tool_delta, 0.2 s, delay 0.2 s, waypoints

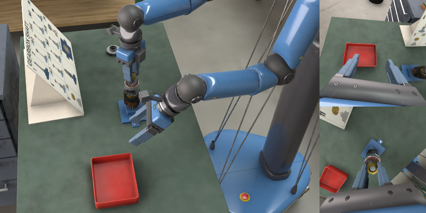R -67 974 1077, 0 100 0, 54 0 84, 27. L -44 967 828, -67 74 -3, -3 0 100, 74. Base. Camera 1155, 2 72 69, 100 -3 0

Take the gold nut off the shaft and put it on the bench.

R500500496500500500490 L501499501 B500500500
